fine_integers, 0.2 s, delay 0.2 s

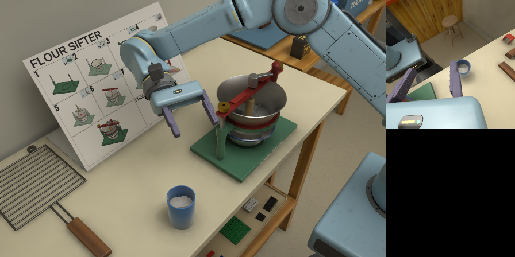R 457 343 1036, -85 36 -38, 39 92 0, 72. Camera 101 701 1509, 49 -55 -68, -75 -66 0
45732,34344,103607,-3959,-19313,-2581,7164

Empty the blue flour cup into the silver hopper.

44826,40792,98729,-3646,-19191,-2437,7164
